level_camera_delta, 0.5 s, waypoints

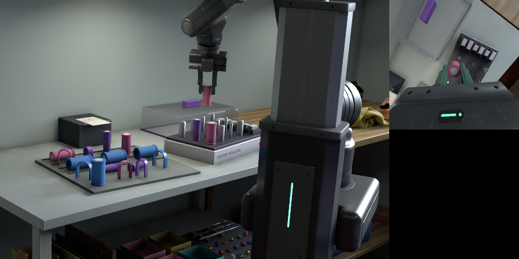R 58 339 1937, 3 97 26, 99 0 -13, 28. Base. Camera 514, 1 23 97, 100 -6 0

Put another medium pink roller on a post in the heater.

R522507514500500500472 B500500500
